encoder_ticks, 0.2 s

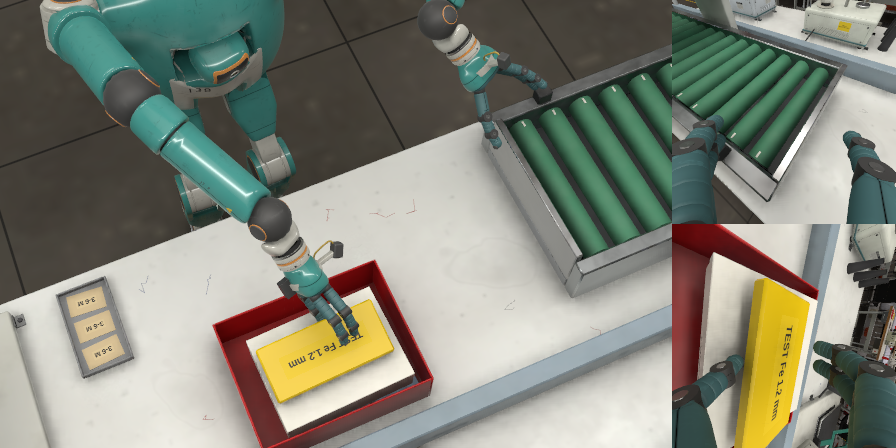R joints 136 24 -137 52 140 -31 21, 760 -4 169, 62 21 -76, 72 24 65, 76, tips 0 -53 144, 12 40 146, -12 40 147. L joints 131 106 -109 125 -125 74 -8, 518 465 205, 63 43 -65, 53 -85 -6, 126, tips 0 75 145, 12 -74 147, -12 -73 147. Torso joints 437. Camera 1338 -212 1767, -42 16 -89, 39 92 -2
3597,2318,487,2639,3639,1694,2283,76,0,-53,144,12,40,146,-12,40,147,3537,3256,810,3471,622,2892,1959,126,0,75,145,12,-74,147,-12,-73,147,437

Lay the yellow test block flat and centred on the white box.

3605,2346,549,2641,3568,1648,2309,71,0,-46,145,12,40,146,-12,41,147,3538,3256,811,3471,623,2894,1958,126,0,76,146,12,-74,147,-12,-74,147,437
